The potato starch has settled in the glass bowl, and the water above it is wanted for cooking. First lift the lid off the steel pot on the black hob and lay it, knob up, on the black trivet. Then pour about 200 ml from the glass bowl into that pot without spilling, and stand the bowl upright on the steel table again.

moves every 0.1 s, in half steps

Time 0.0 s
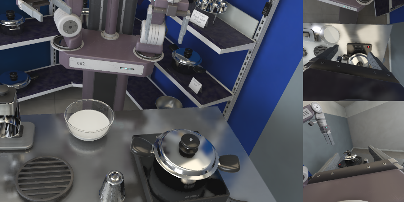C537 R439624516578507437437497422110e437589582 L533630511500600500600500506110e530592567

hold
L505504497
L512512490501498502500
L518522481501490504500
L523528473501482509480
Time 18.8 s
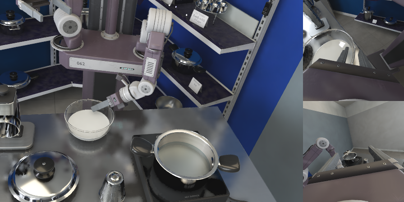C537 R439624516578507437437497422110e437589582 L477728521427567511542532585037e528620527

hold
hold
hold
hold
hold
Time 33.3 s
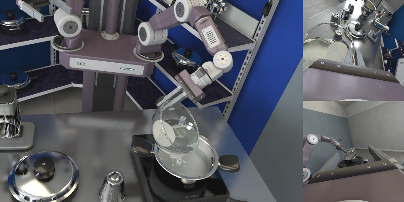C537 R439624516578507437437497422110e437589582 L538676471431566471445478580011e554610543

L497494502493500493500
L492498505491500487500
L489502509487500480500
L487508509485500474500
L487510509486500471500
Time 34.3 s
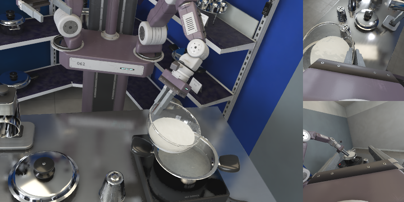C537 R439624515578507437437498422110e437589582 L534683473459582460442511581011e541598554

L499500503485502469500
L501498502485502474500
L504494502486500475500
L504494502489500483500
L501492502491502489500
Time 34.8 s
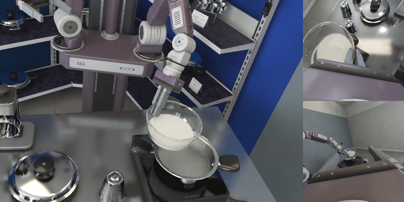C537 R439624516578507437437498422110e437589582 L534685473476585453446528579011e536595559

hold
hold
hold
hold
hold
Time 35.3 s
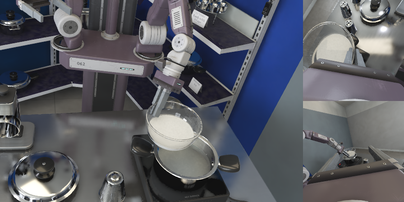C537 R439624516578507437437498422110e437589582 L534685473476585453447529580011e536595558

L501488504494498494500
hold
L499490506
L499490503
hold
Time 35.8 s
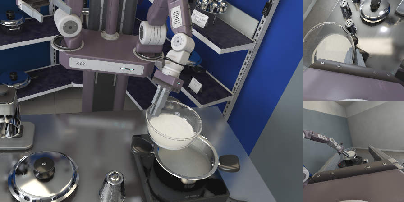C537 R439624516578507437437498422110e437589582 L534685473477585453446529579011e536595559

hold
hold
hold
hold
L499490503496500498500
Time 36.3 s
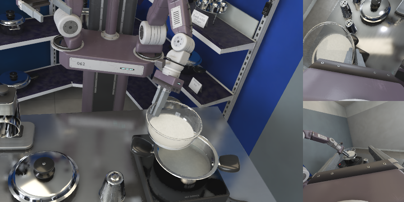C537 R439624516578507437437498422110e437589582 L534685473477585453446529579011e536595559

L498488504498502501500
L498488504499502506500
L498486504500500512500
L498486504502498513500
L498484504503498515500
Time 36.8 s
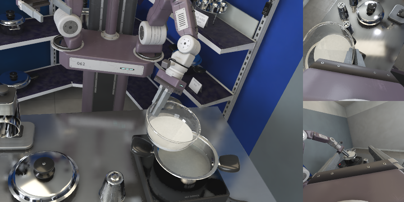C537 R439624515578507437437498422110e437589582 L533684474467584458444518581011e538597556

L499484503503500515500
L501482502503500515500
L501482502503500515500
L504482502501500516500
L506480501501498516500
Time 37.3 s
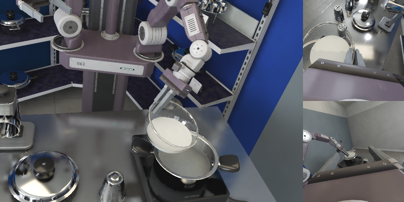C537 R439624516578507437437498422110e437589582 L533682474451580465443500582011e544600551

L507480500503498515500
L507480500503500515500
L508478497500500514500
L508478497499498513500
L507480500499500510500
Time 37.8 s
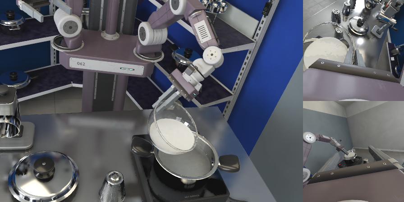C537 R439624515578507437437498422110e437589582 L535679473438572470443485581011e550605546

L507482500498500508500
L507482500499500506500
L507482500500500507500
L507484500498500508500
L506486498497500507500
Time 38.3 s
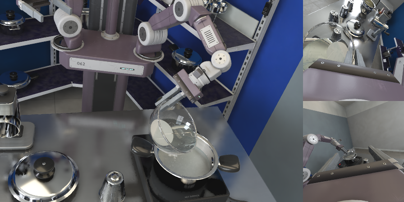C537 R439624516578507437437497422110e437589582 L537676473430567473446475580011e554610543

L506488498498500504500
hold
L499492503493498497500
L495494503492498491500
L492500505490500485500
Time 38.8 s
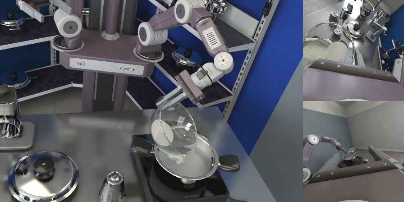C537 R439624515578507437437497422110e437589582 L537676472430566473445474580011e554610543

L488506508489502479500
L487510509485502474500
L487512509486502471500
L489512509485500469500
L493510507485500469500
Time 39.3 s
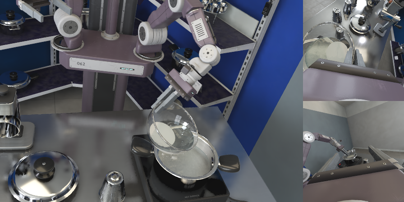C537 R439624516578507437437498422110e437589582 L534681473445577467442493581011e546603549

L494506506485502469500
L498504504485502469500
L499502503483500470500
L501500502483500470500
L503498501485502474500
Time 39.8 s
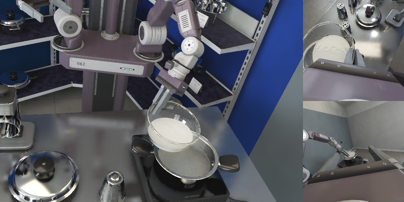C537 R439624516578507437437498422110e437589582 L533684474465584459443516581011e539597556

L503494501490502480500
L504492502491500487500
hold
hold
hold
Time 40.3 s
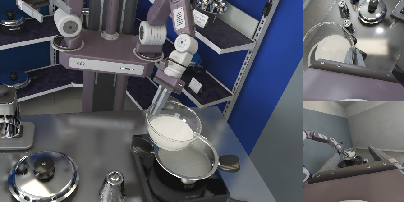C537 R439624516578507437437498422110e437589582 L534685474472586457445522581011e537596557

hold
hold
hold
hold
hold
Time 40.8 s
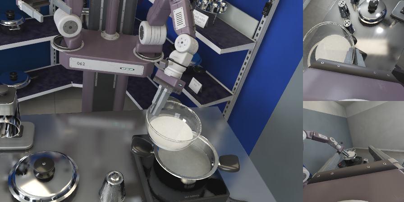C537 R439624516578507437437498422110e437589582 L534685474472586457445522581011e537596557

hold
hold
hold
hold
hold
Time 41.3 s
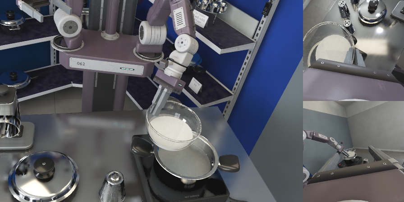C537 R439624516578507437437498422110e437589582 L534685474472586457445522581011e537596557

hold
hold
hold
hold
hold
